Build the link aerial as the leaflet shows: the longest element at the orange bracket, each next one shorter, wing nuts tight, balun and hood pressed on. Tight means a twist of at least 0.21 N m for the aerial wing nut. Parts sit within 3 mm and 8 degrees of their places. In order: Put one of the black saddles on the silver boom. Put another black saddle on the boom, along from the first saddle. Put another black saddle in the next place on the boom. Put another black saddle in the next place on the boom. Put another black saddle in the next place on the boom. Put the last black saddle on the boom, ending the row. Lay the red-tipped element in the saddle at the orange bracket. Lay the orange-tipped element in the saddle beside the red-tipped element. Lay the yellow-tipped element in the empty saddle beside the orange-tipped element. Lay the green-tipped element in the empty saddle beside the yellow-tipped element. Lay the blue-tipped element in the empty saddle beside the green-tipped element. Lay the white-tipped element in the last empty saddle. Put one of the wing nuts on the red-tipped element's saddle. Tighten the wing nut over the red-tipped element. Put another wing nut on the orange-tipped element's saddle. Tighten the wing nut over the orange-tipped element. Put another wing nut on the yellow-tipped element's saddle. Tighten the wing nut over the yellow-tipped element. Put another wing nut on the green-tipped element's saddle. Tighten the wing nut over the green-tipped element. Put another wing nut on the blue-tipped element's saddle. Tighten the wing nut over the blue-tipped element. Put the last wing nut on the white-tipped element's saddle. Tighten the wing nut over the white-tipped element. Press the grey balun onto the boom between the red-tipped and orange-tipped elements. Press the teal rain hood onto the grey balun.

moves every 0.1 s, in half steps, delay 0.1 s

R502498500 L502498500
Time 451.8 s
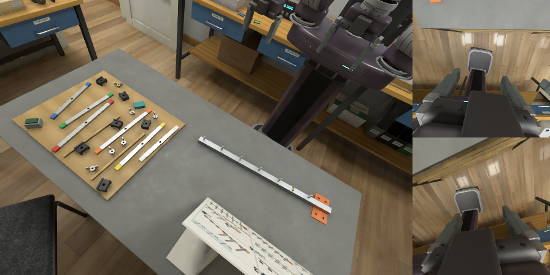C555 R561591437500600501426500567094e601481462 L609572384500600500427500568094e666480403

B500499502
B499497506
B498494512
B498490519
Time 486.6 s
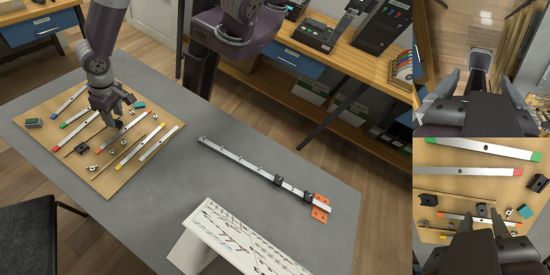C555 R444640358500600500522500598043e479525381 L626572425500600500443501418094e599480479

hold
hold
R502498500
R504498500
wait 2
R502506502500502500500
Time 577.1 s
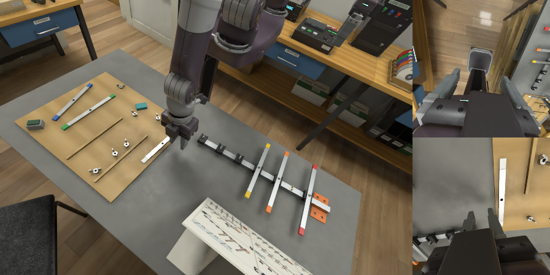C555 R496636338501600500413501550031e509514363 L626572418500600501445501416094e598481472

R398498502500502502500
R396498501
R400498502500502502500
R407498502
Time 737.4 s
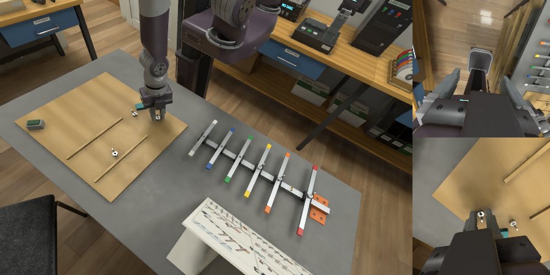C555 R478645370500600500410500456023e488518379 L619572422500600501445501416094e591481476

R500498502500500500477
hold
hold
hold
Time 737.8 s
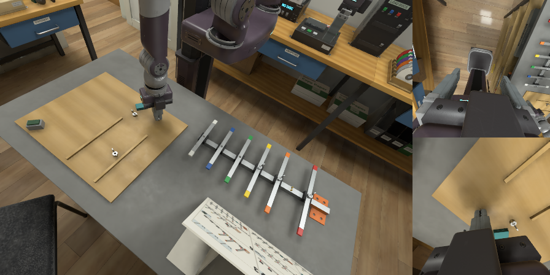C555 R478645370500600500410500456003e488519379 L619572422500600501445501416094e591481476

R502494500
R502480500
R504464500
R516446495500506500500
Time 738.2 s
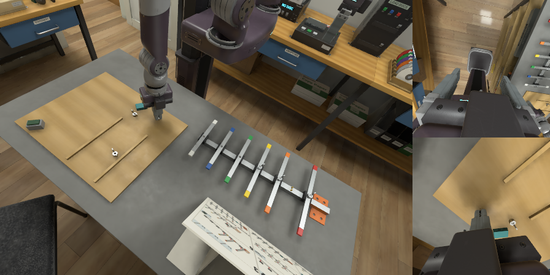C555 R478643370500600500410500456002e489517379 L619572422500600501445501416094e591481476

R533436487500512500500
R560452475500522498500
R581472463500530498500e564478481
R592488455500534498500e565492471
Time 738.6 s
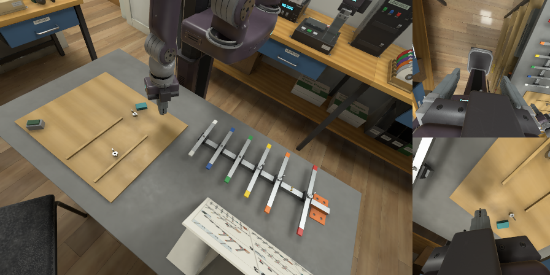C555 R485632367499600500407499465002e498507381 L619572422500600501445501416094e591481476

R594496456500534496500e563498469
R596498456498536496500e561500469
R596498456498536498500e563502471
R594498458498536498500e566502475
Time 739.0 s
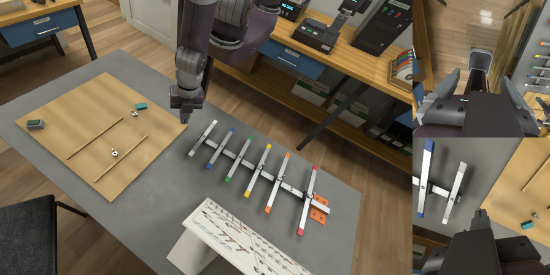C555 R504631357499600500401499490002e512505374 L619572422500600501445501416094e591481476

R596498458498536496500e564504479
R596498458500534496500e562506479
R594500458500534496500e560508481
R594500458498536496500e560510483
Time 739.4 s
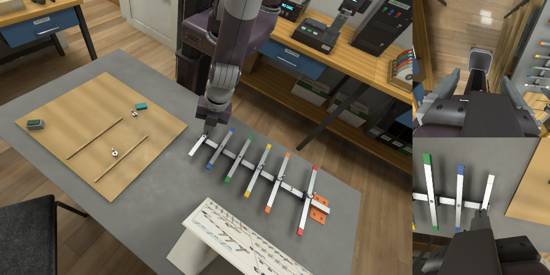C555 R522630349499600500401499513002e526506369 L619572422500600501445501416094e591481476

R592500459498534498500e555512485
R583502463500530498500e549516486
R573506468500524496500e541518485
R554510478498516496500e531520487
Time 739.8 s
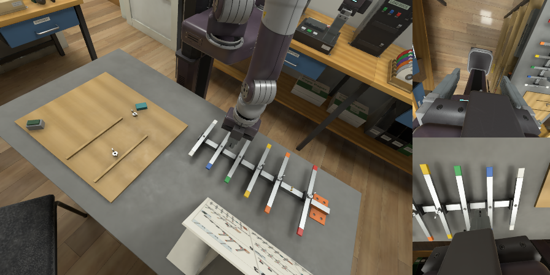C555 R543631338499600500408499540002e539509365 L619572422500600501445501416094e590481476

R533514487498508498500e521518488
R516512495e513514491
R504506500e502508496 Le500498500
hold
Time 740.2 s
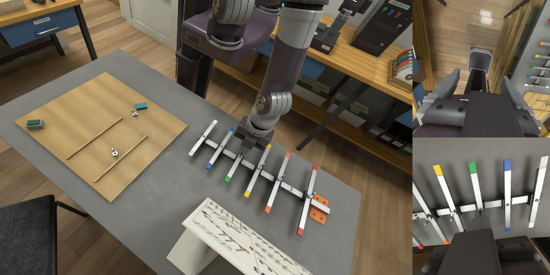C555 R551634334500600500412500547002e544513363 L619572422500600501445501416094e590482476

hold
hold
R502500502
R502504502
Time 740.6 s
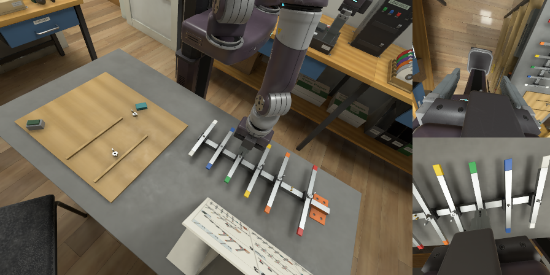C555 R551634334500600500412500547002e544513363 L619572422500600501445501416094e590482476

R502506502
R500506502
R500504502
R500504504
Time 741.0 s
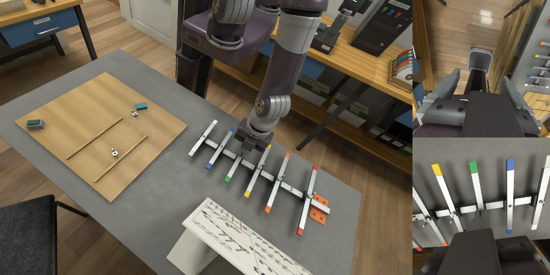C555 R551636334500600500412500547002e544514362 L619572422500600501445501416094e591482476

R500504504
R500506502
R498504502
hold
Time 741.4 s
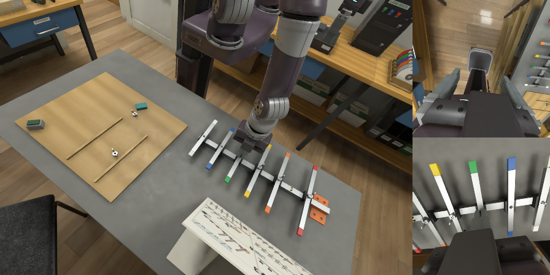C555 R551637334500600500412500547002e544516361 L619572422500600501445501416094e591482476

hold
hold
R500500502500540498500
R500500502500578498500
R500500502502592498500
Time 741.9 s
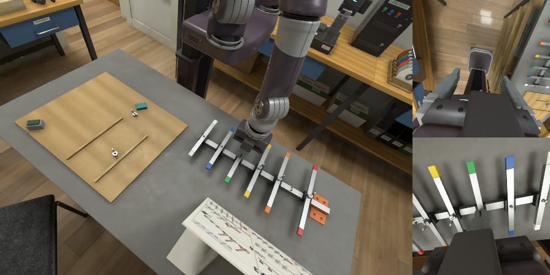C555 R551637334500600499418500557002e544516361 L619572422500600501445501416094e591482476

R500500502502592498500
R500500504500594498500
R500500504500592498500
R500500504500594498500
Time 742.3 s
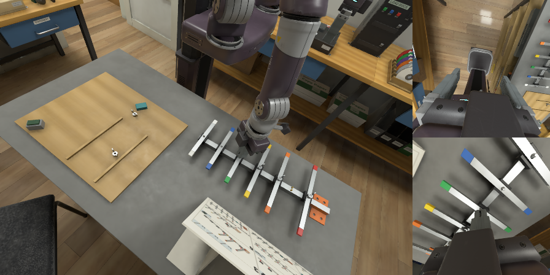C555 R551638334499600500473500596002e545516361 L619572422500600501445501416094e591482476

R500500502500594496500
R500500502500592496500
R500500502500592498500
R500500502498592498500
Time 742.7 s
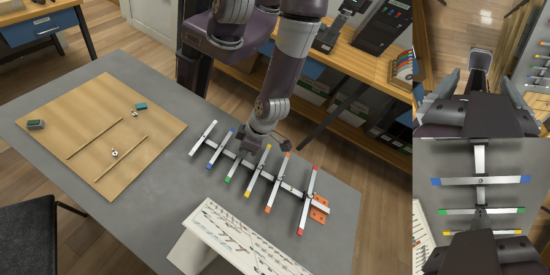C555 R551638334500600500542500591002e545516360 L619572422500600501445501416094e591482476

R500500502498586498536
R500500502498554498500
hold
R500498504500502500500
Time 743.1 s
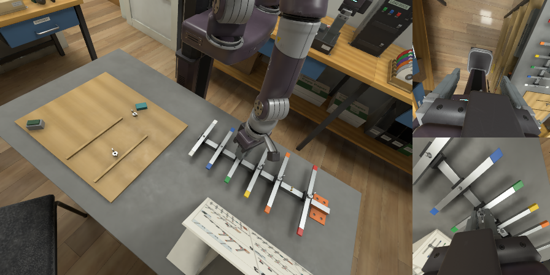C555 R551638334500600500585500553032e544516360 L619572422500600501445501416094e591482476

R500498504500492500500
R500498502498454500500
R500496502498414500500
R500496502500396500500
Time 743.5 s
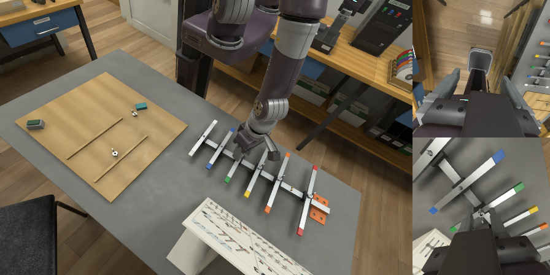C555 R551638334500600500577500564038e544516360 L619572422500600501445501416094e591482476

R500498502500392500500
R500498502498394500500
R498498504498394500500
R498496504500394502500
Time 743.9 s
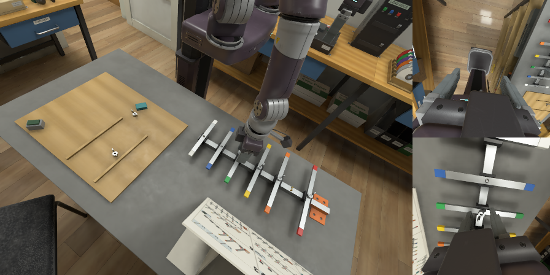C555 R551638334500600500507500600038e544516360 L619572422500600501445501416094e591482476

R500496502500394502500
R500498502500392500500
R500498504500392500500
R500498504498392500500
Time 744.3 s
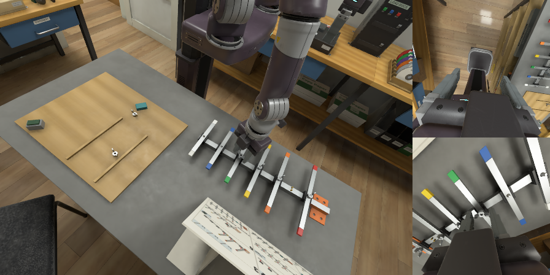C555 R551638334500600500433500574038e544516361 L619572422500600501445501416094e591482476

R500498502498392500500
R500498502500392502500
R500498504500392502500
R500498504500394500500
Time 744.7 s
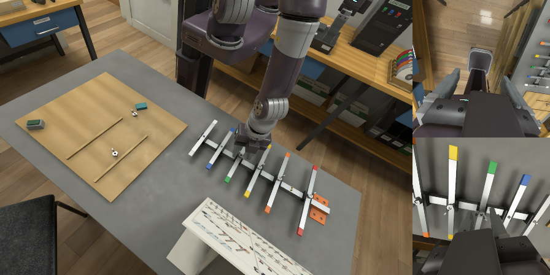C555 R551638334500600500401500511038e544516361 L619572422500600501445501416094e591482476

R500496502498394500500
R498496502498392500500
R498498504500392502500
R500498504500392502500
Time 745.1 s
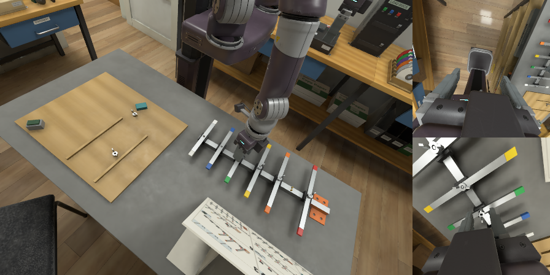C555 R551638334501600500431500428038e544516361 L619572422500600501445501416094e591482476

R500498502498394500500
R500498502498392500500
R500498502498392502500
R500496502500394502500
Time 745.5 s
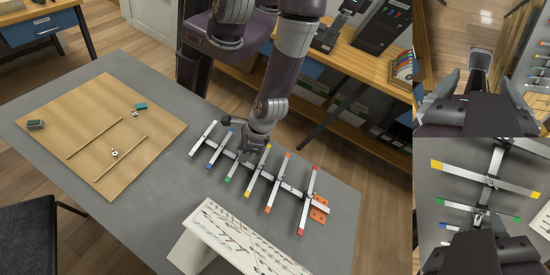C555 R551638334500600500506500400038e544516361 L619572422500600501445501416094e591482476

R500496502500394500500
R500498504498392500500
R500498504498392500500
R500496502500394500500
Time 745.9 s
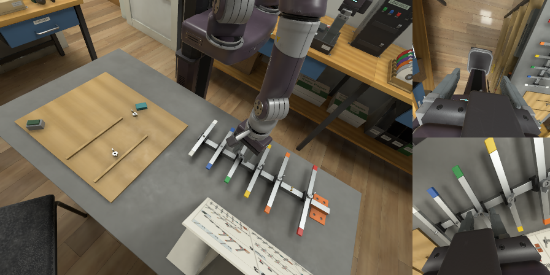C555 R551638334500600500577500436038e544516361 L619572422500600501445501416094e591482476

R498496502500400500500
R498498502498438500500
R500498502498478500500
hold
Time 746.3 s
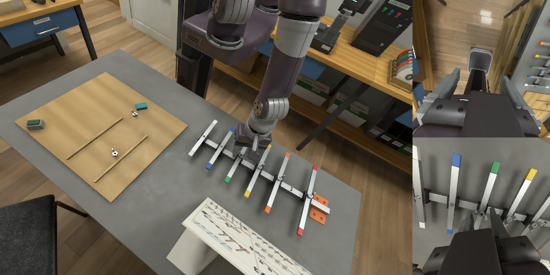C555 R551638334500600500600500497038e544516361 L619572422500600501445501416094e591482476

R500498502500500500462
hold
hold
hold
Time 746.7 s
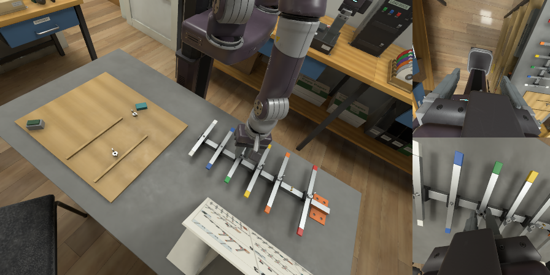C555 R551638334500600500600500499006e544516361 L619572422500600501445501416094e591482476

hold
hold
R500496504500546500500
R500496504500592500500
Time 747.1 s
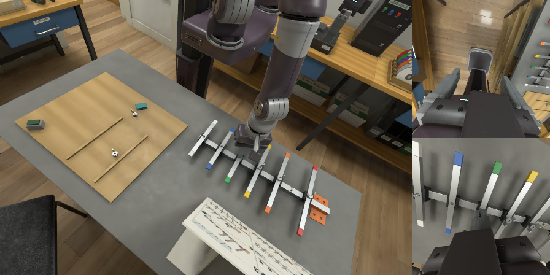C555 R551638334500600500600500499002e544516361 L619572422500600501445501416094e591482476

R500496504500608500500
R500496504500606498500
R500496504500606498500
R500496504500608500500
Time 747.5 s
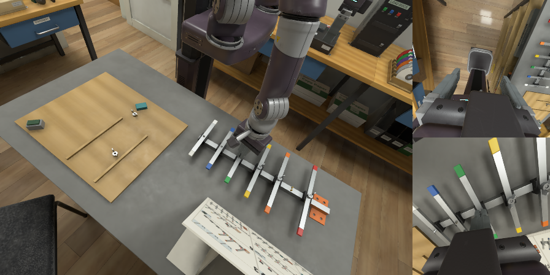C555 R551638334500600500566500424002e544516361 L619572422500600501445501416094e590482476

R500496502502610498500
R500496502502608498500
R500496502500606498500
R500496502500608498500
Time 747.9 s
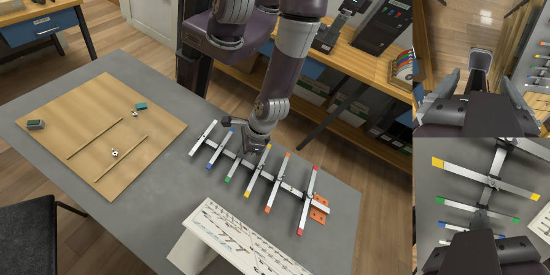C555 R551638334500600500490500401002e544516361 L619572422500600501445501416094e590482476

R500496502500610498500
R500496502498608498500
R500496502498608498500
R500496502500606498500
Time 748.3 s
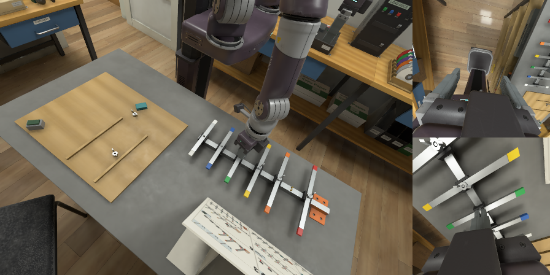C555 R551638334499600500420500440002e545516361 L619572422500600501445501416094e590482476

R500496502500608498500
R500496502498608498500
R500496502498608500500
R500496502500608500500
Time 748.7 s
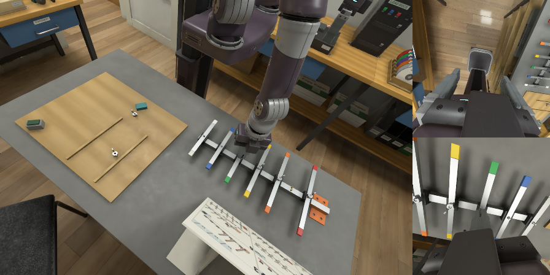C555 R551638334500600500402500518002e544516360 L619572422500600501445501416094e590482476

R500496502500608498500
R500496502498608498500
R500494502500608498500
R500494502500608498500
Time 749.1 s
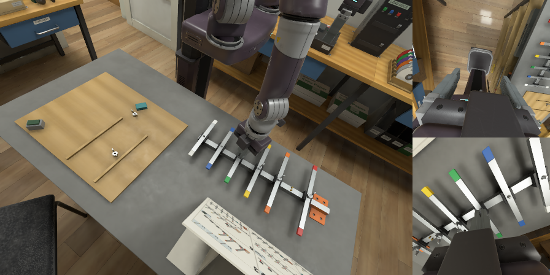C555 R551638334500600500446500584002e544516360 L619572422500600501445501416094e590482476

R500494502500608500500
R502494504500608500500
R502494504500608498500
R500494502500608498500
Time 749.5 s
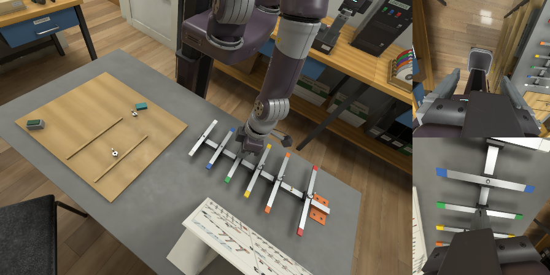C555 R551638334500600500525500597002e545516360 L619572422500600501445501416094e590482476

R500494502498608498500
R500494502498602500536
R500494502500562498500
hold
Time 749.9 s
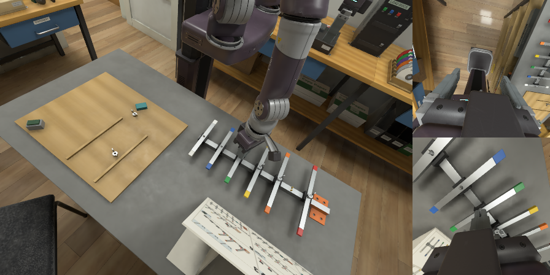C555 R551638334500600500584500554017e545515360 L619572422500600501445501416094e590482476

R500498504498502500500
R500500504498492500500
R500498504500454500500
R500498504500414502500
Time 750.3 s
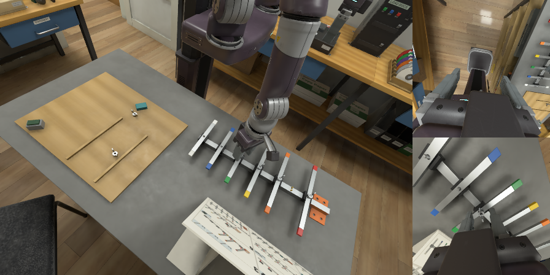C555 R551637334500600500582500557038e544515360 L619572422500600501445501416094e591482476

R500498502500396502500
R500498502500392500500
R500496502498394500500
R498496504498394500500
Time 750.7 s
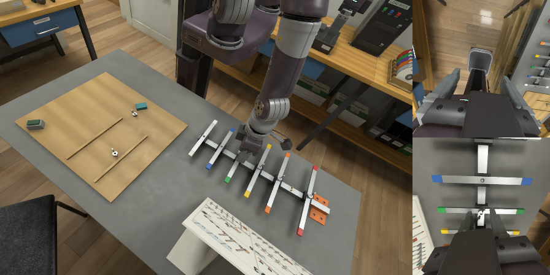C555 R551637334500600500519500598038e545515360 L619572422500600501445501416094e591482476

R498498504500392500500
R500498502500392500500
R500498502500394500500
R500498504500394500500
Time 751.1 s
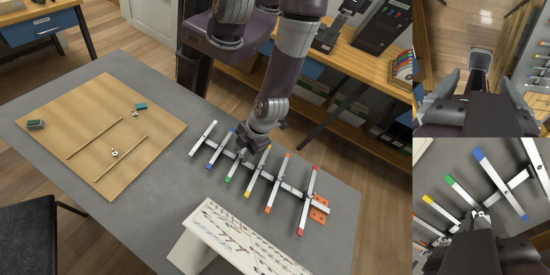C555 R551637334500600500441500581038e544515360 L619572422500600501445501416094e591482476

R500498504498392502500
R500496502498392502500
R500496502500392500500
R500498502500392500500
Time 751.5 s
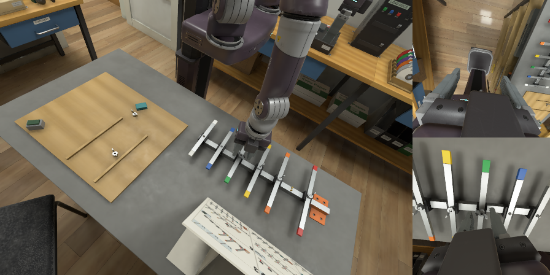C555 R551637334500600500403500523038e544515361 L619572422500600501445501416094e591482476

R500500504498394500500
R500498504498392502500
R498496502500392502500
R500498502500392502500
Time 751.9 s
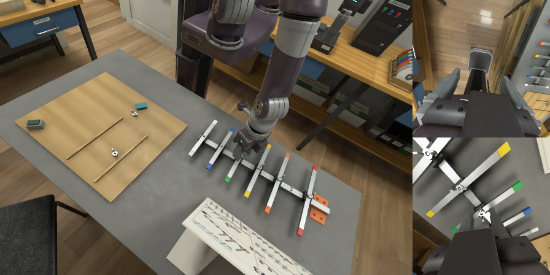C555 R551637334500600500423500436038e544515361 L619572422500600501445501416094e591482476

R500498504500394500500
R500498504498394500500
R498498502498394500500
R500498502500392502500
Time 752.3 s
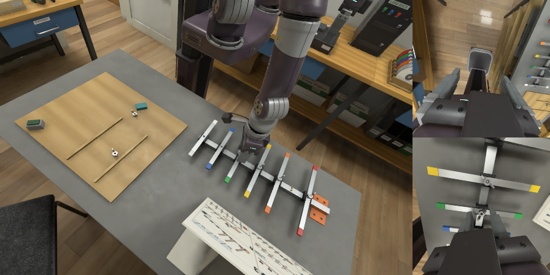C555 R551638334500600500494500400038e544515361 L619572422500600501445501416094e591482476

R500496502500392502500
R500496502498392500500
R500498504498394500500
R498498504498394500500
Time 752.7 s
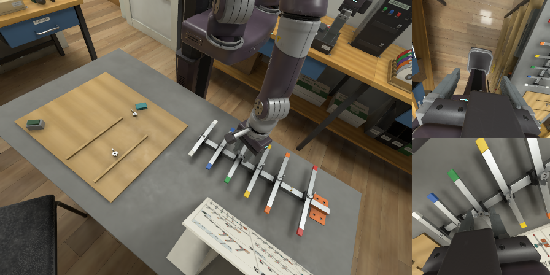C555 R551637334500600500569500428038e544515361 L619572422500600501445501416094e591482476

R500498502500394500500
R500498502500400500500
R500498502498438500500
hold
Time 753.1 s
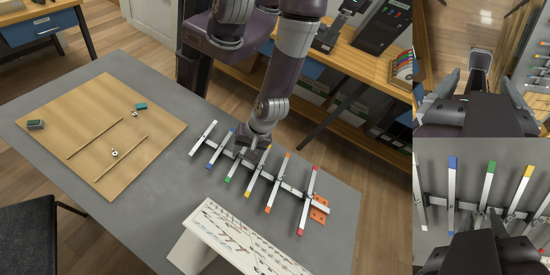C555 R551637334500600500600500494038e544516361 L619572422500600501445501416094e591482476

R500498504500498500500
R500498504500500500462
hold
hold
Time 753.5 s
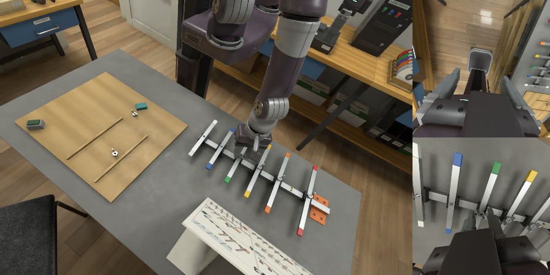C555 R551638334500600500600500498030e544516361 L619572422500600501445501416094e591482476

hold
hold
hold
R500496502500546500500
R500496502500592500500
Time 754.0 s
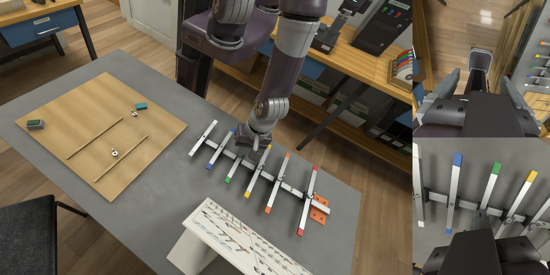C555 R551638334500600500600500497002e544516361 L619572422500600501445501416094e591482476

R500496502500606498500
R498496504500606498500
R498496504502608498500
R500496504502608498500
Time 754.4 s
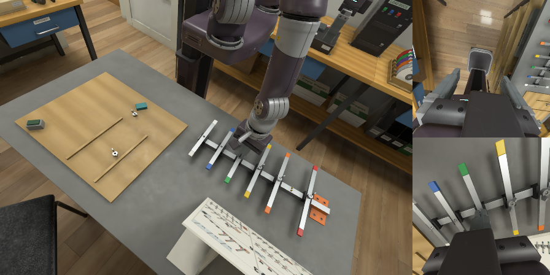C555 R551638334500600499572499430002e544515361 L619572422500600501445501416094e591482476

R500496504502606498500
R500496504500608498500
R500498504500608498500
R500496502500608498500
